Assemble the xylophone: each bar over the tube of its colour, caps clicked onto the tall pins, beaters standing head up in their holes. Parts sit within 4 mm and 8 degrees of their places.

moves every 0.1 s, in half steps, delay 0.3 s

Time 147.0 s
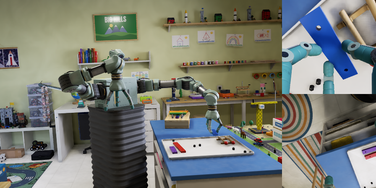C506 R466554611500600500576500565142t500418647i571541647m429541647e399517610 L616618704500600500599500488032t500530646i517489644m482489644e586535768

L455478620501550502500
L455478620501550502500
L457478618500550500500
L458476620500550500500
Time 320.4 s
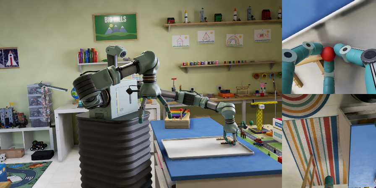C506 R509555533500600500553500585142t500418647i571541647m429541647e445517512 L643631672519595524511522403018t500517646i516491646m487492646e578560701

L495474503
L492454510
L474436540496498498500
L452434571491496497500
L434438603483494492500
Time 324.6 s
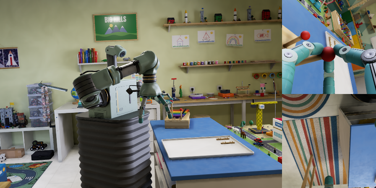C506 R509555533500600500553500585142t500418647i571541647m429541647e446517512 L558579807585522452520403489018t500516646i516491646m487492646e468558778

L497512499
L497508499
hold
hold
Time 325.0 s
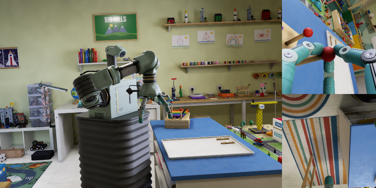C506 R509555533500600500553500585142t500418647i571541647m429541647e446517512 L558582807585522452520403489018t500516646i516491646m487492646e468559778

hold
L497510499
L499524498
L500540500
L502546499t501491496i488507494
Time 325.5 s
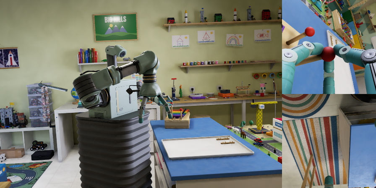C506 R509555533500600500553500585142t500418647i571541647m429541647e446517512 L558583807585522452520403489018t500516646i516491646m487492646e468560778

L502546499
L502542499
L500534500
L500526500
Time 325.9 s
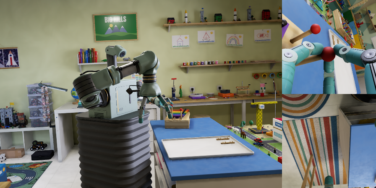C506 R509555533500600500553500585142t500418647i571541647m429541647e446517512 L558590806585522452519403489018t500516646i516491646m487492646e471564777

L499514498
hold
L497500499
hold
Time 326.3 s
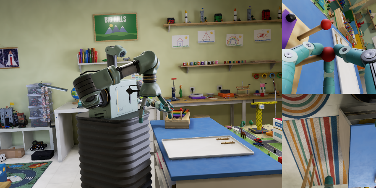C506 R509555533500600500553500585142t500418647i571541647m429541647e446517512 L559596807585522452519403489018t500516646i516491646m487492646e473567777

hold
hold
Lt500496498i494504497m505503498
Lt500499500i499500500m501500500
Lt500502500i501499500m499499500
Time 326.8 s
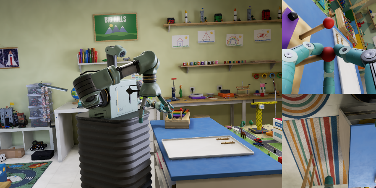C506 R509555533500600500553500585142t500418647i571541647m429541647e446517512 L559596806585522452520403489018t500516646i516491646m487492646e473567777

Lt500503500i502499500m498499500
Lt500504500i503498500m497498500
Lt500507500i506496500m492495500
Lt500506500i505497500m493496500
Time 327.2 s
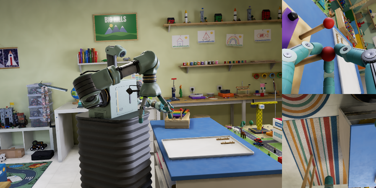C506 R509555533500600500553500585142t500418647i571541647m429541647e446517512 L559596806585522452520403489022t500519646i518490647m485491647e473567777

Li503498500
Lt500502500
hold
L492494503m499500500
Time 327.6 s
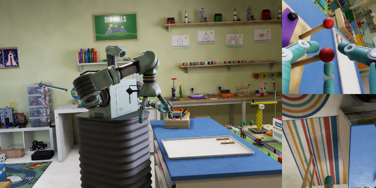C506 R509555533500600500553500585142t500418647i571541647m429541647e446517512 L559596806585522452520403489036t500525646i523487647m478487647e473567777

L481488508
L467472515
L454452524
L450428526
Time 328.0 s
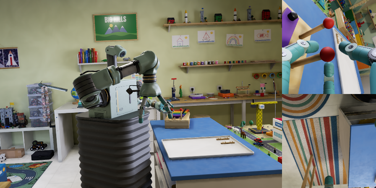C506 R509555533500600500553500585142t500418647i571541647m429541647e446517512 L558596807585522452520403489037t500526646i523487647m477487647e473567777

L455408523
L464398517
L470396513
L475408512
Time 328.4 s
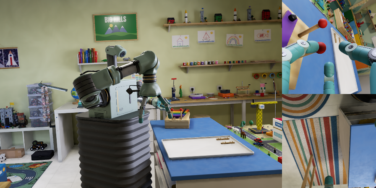C506 R509555533500600500553500585142t500418647i571541647m429541647e446517512 L550584811585523452520403489037t500526646i523487647m477487647e470560778

L480430509
L486454505
hold
L496490501
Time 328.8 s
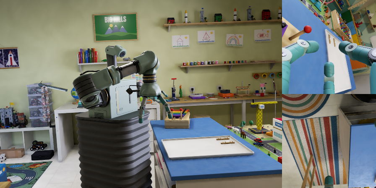C506 R509555533500600500553500585142t500418647i571541647m429541647e446517512 L547571813585523452520403489037t500526646i523487647m477487647e466550779

hold
hold
hold
hold
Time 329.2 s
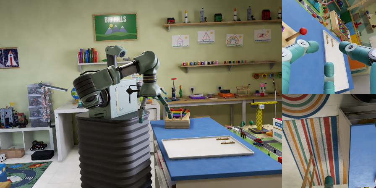C506 R509555533500600500553500585142t500418647i571541647m429541647e446517512 L546569814585523452520403489037t500526646i523487647m477487647e466549779

hold
hold
hold
hold
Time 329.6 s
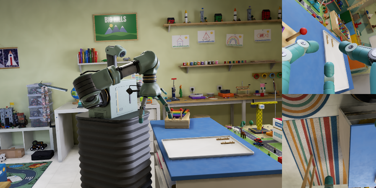C506 R509555533500600500553500585142t500418647i571541647m429541647e446517512 L546569814585522452520403489037t500526646i523487647m477487647e466549779

hold
hold
hold
hold
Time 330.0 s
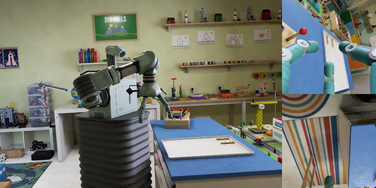C506 R509555533500600500553500585142t500418647i571541647m429541647e446517512 L546569814585522452520403489037t500526646i523487647m477487647e466549779

done
